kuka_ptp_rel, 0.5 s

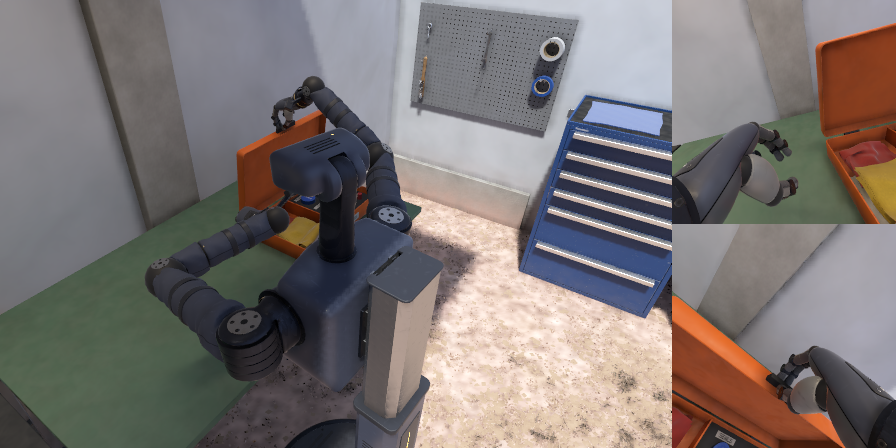R joints 97 53 -62 58 72 -72 -6, 689 -491 1167, 20 -10 -97, 98 9 19, 5, tips 16 49 122, 23 68 125, 6 68 124, -10 40 59, -21 40 54. L joints 81 -2 -87 102 23 -95 117, 515 -170 992, 35 -37 -86, -93 -24 -28, 30, tips 15 -24 124, 24 -69 125, 7 -70 125, -10 -40 66, -21 -39 59. Torso joints 651. Base. Camera -388 546 1803, 51 -63 -58, -77 -63 1

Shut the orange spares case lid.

R: PTP_REL {A1 -7.32, A2 12.75, A3 2.90, A4 19.10, A5 1.06, A6 7.33, A7 7.88}
R: GRIP(0.0)
R: SET_ring({ring_x 0.1, ring_y 0.9, ring_z -1.4})
R: SET_little({little_x -0.5, little_y 1.2, little_z -2.1})
L: GRIP(30.6)
